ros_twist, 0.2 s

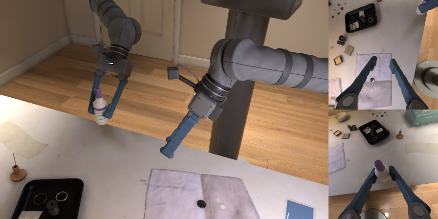R 597 -200 86, 69 15 -70, 21 -98 0, 35. L 629 64 116, 37 -35 -86, -91 -30 -27, 42. Camera 1079 330 607, -68 -43 -59, -55 84 1

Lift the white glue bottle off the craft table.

right_twist: {linear: {x: 0.000, y: 0.000, z: 0.000}, angular: {x: 0.00, y: 0.00, z: 0.00}}
right_gripper: {position: 0.026}
left_twist: {linear: {x: -0.030, y: -0.203, z: 0.093}, angular: {x: 0.07, y: 0.29, z: 0.20}}
left_gripper: {position: 0.042}
